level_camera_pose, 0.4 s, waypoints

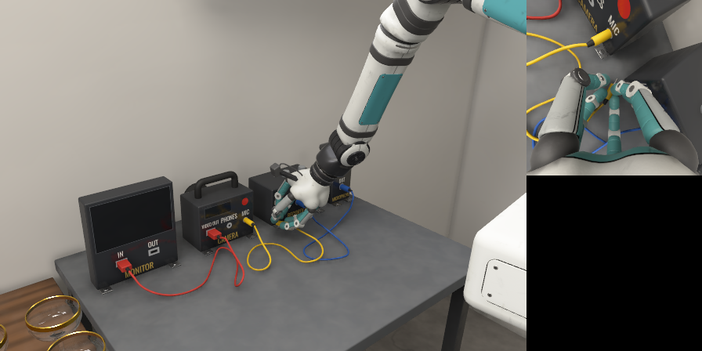R 49 526 1019, -53 81 26, 64 18 74, 28, tips 0 -24 146, 4 -1 144, 13 18 147, -11 16 149, -19 -6 149. Base. Camera 573, 0 38 92, 100 -1 0
R512631505447581526564518574028t500500500i500500500m500500500r500500500l500500500 B500500500

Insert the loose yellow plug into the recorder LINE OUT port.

R516617506447573543578521560027i501500500r499495499l502504498
